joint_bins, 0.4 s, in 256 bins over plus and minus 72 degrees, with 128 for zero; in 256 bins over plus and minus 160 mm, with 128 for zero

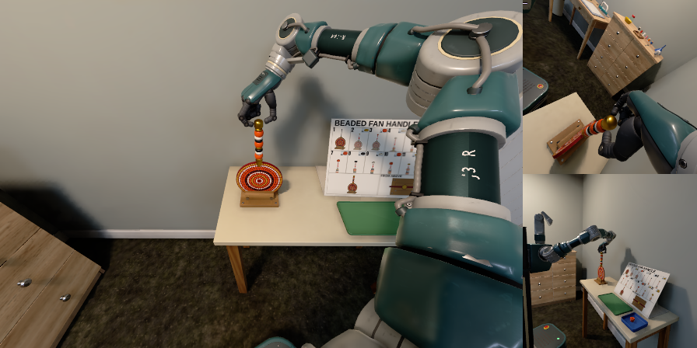R joints -46 137 43 68 -21 83 103, 560 -232 315, -2 -1 -100, 4 100 -1, 19, tips 17 23 107, 17 70 108, 7 44 66, -10 41 58, -22 40 52. Torso joints 527. Base. Head -25 42. Camera 129 -40 555, 67 -31 -67, -42 -91 0

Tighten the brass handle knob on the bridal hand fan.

114 141 138 104 126 162 90 48 128 128 128 128 128 128 127 128 132 128 128 130 128 128 132 128 128 128 128 128 128
